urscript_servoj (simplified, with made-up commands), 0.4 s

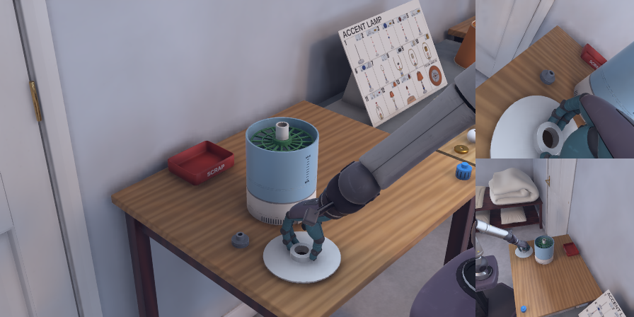R joints -27 4 9 133 -63 24 91, 388 172 28, 0 0 -100, 100 0 0, 37, tips 15 21 124, 24 74 125, 6 73 125, -10 43 56, -22 42 51. Torso joints 488. Base. Camera -273 967 867, 63 -59 -52, -69 -72 -2
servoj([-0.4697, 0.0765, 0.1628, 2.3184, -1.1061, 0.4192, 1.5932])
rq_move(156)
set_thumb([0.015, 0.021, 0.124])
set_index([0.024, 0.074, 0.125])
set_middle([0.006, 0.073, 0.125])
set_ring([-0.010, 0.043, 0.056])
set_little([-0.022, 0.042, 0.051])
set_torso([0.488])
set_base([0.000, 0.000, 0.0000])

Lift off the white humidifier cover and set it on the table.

servoj([-0.4727, 0.0830, 0.1610, 2.3205, -1.1266, 0.4166, 1.6166])
rq_move(137)
set_thumb([0.015, 0.016, 0.124])
set_index([0.024, 0.078, 0.125])
set_middle([0.006, 0.076, 0.125])
set_ring([-0.010, 0.044, 0.056])
